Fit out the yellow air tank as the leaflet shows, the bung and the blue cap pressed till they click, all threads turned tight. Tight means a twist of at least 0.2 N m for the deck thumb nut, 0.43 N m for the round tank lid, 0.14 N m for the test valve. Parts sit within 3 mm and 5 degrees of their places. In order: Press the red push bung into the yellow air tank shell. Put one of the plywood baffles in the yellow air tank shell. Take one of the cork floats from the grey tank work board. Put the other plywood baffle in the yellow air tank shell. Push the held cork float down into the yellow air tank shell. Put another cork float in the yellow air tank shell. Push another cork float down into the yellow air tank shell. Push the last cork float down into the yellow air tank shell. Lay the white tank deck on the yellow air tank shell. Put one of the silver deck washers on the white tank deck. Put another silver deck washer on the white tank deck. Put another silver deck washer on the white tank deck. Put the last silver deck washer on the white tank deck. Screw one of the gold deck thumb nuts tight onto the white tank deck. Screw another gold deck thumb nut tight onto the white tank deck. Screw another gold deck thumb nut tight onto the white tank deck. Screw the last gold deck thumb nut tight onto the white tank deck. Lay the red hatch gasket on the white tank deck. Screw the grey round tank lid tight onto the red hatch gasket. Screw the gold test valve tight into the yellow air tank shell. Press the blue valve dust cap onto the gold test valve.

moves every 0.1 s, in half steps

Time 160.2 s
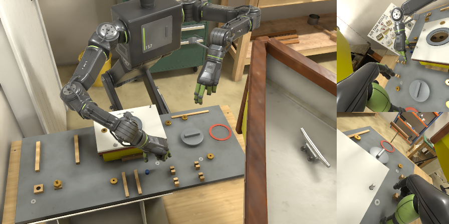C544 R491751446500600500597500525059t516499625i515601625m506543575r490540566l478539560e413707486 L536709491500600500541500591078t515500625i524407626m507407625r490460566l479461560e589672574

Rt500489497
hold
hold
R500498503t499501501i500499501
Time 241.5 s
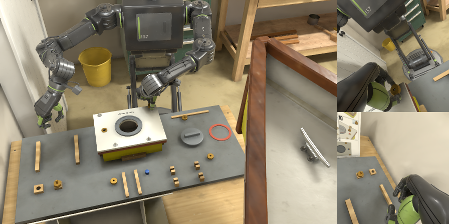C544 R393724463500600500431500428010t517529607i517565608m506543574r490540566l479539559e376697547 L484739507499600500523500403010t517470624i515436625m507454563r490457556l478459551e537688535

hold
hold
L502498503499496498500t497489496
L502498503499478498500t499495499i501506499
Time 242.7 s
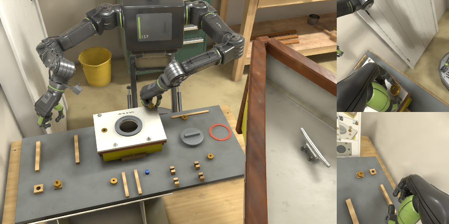C544 R394724463500600500431500428010t517529607i517565608m506543574r490540566l479539559e376697547 L484739507501600499600499491018t515476625i515430625m507457571r490460562l479461556e571684541

L504498502500424503500m500500502r500499503l500500502e531442520
L502498503500432503500m500499502r500500502l500500502
L502498503500434503500r500500502
L502498503500436503500l500500502
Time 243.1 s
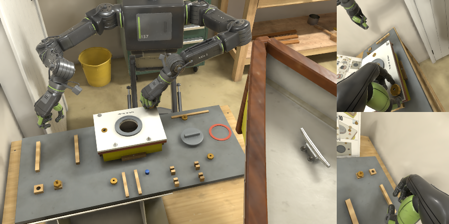C544 R393724463500600500431500428010t517529607i517565608m506543574r490540566l479539559e376697547 L485739507500600500590500543019t515477625i515430626m506456574r490459565l479461558e574670545

L502498503500438500500e492490499
L501498504500438500500e498536490
L501498502500424503500e487558482
L501498502500404503500
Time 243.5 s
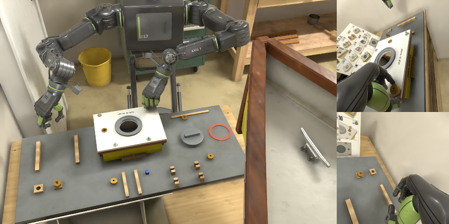C544 R394724463500600500431500428010t517529607i517565608m506543574r490540566l479539559e376697547 L485739507500600500558500582019t515477625i515430626m506456574r490459566l478461560e573674543

L500498503498394501500
L500496503498388501500
L500498503500386500500
L501500502500386500500e391496481
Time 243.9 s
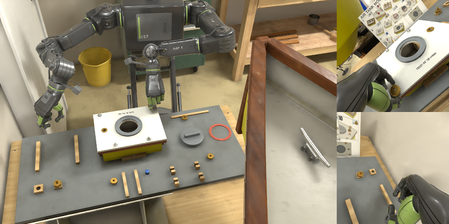C544 R393724463500600500431500428010t517529607i517565608m506543574r490540566l479539559e376697547 L485739507499600500480500598019t515477625i515430626m506456574r490459566l478461560e556677537

L501498504500390500500
L501496504500394500500t500498500i500501500
L502498506500408500500t500494500i500505500
L502498503502430499500
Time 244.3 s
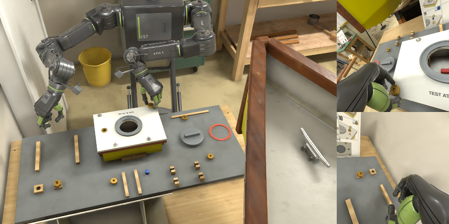C544 R393724463500600500431500428010t517529607i517565608m506543574r490540566l479539559e376697547 L484739507499600499418500557016t515474625i515431626m506456574r490459566l478461560e538680535

L502498503500454500500t500495500i500506500
L502500503500476500500t500498500i500506500e480496502
L502498503500506500500t500498499i500503499
L501498502500536500500t501493498i501507498m500500498r500500499l501500498
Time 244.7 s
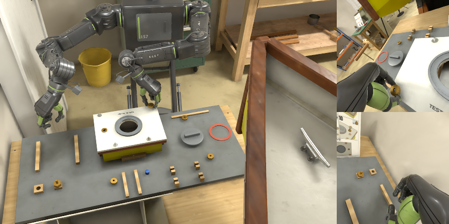C544 R394724463500600500431500428010t517529607i517565608m506543574r490540566l479539559e376697547 L484739507500600499409500541011t515472625i515435626m506456574r490459566l478461560e534680535

L501498502502566499500t501488496i502512496m500500497r500500497
L503498500500590497500t501487496i502513496m500500497l501500497e557462504
L503498500499604498500t500487497i502514496m500500497r500500497
L503496500500610500500m500500497r500500497l501500497
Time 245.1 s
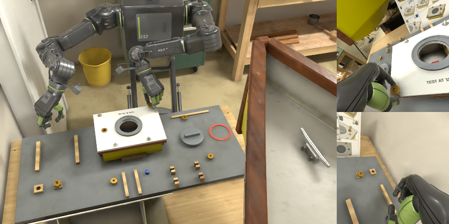C544 R394724463500600500431500428010t517529607i517565608m506543574r490540566l479539559e376697547 L485739507501600499450501586010t515470624i516436625m506456571r491459563l479461557e546674536

L503498500502610499500i502512496m500500497e595488517
L503498500502608499500m500500497r499500497l500500498
L501498502502606499500m500500497l500500498
L501498502500600500500t501487496m500500497r500499497l500500498e576508525
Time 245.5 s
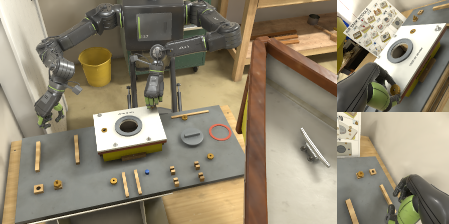C544 R394724463500600500431500428010t517529607i517565608m506543574r490540566l479539559e376697547 L485739507501600500529500596009t515470624i516436625m506456567r490460559l479461554e566673541

L504498502500592500500
L503498500500580500500m500500497r500499498l500499499
L503500500501572502500
L502498499503570500500
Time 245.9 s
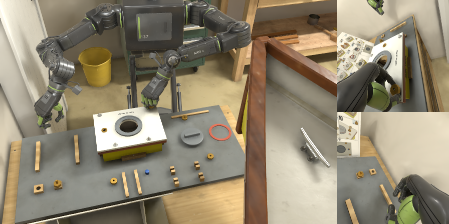C544 R393724463500600500431500428010t517529607i517565608m506543574r490540566l479539559e376697547 L485739507501600499580500560009t516470624i516435625m506456563r490459557l479460552e575674544

L502498499502568499500m500499499r499499499l500499499e499526496
L500498500500570500500e492532491
L501498502500570500500
L501498502500580500500
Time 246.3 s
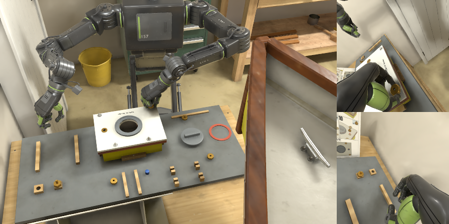C544 R394724463500600500431500428010t517529607i517565608m506543574r490540566l479539559e376697547 L485739507501600499599499513010t516470624i516435625m506455562r490458556l478459551e574681543

L500498503502590499500e448548475
L500498503502600499500
L500498503500608497500e402520471
L501498504500612497500
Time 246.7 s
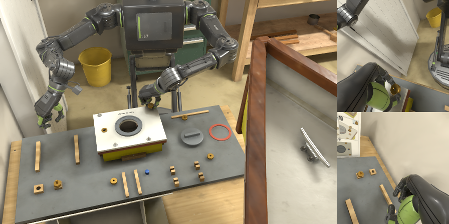C544 R394724463500600500431500428010t517529607i517565608m506543574r490540566l479539559e376697547 L484739506500600499583500444010t518470624i515435625m506455562r490458556l478459551e560689537

L502498506500610497500t497489497r500499499l500499499
L502498506500596497500t497492498i501510498e391490491
L502498506500578497500t496491497i501512497r500499500
L502496503500548497500t496489497i502513497
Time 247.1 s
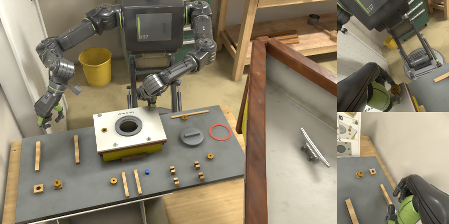C544 R393724463500600500431500428010t517529607i517565608m506543574r490540566l479539559e376698547 L484739507499600500527500404010t518470624i515436625m506455562r490457555l478458550e538688535

L502496503499520498500t496487496i502513496
hold
L505498504t500488497
Lt500489497i502512497
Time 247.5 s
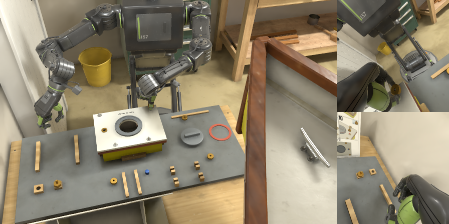C544 R393724463500600500431500428010t517529607i517565608m506543574r490540566l479539559e376697547 L484739507499600500518500402010t514470624i515436625m506455562r490457556l478458550e536688535

L505498504497492507500t500495499i501505499
L509496506495480521500t500501500i500499500
L512498506489464537500t500503500i500497500
L513500508483452549500t500504500i500495500e646534525
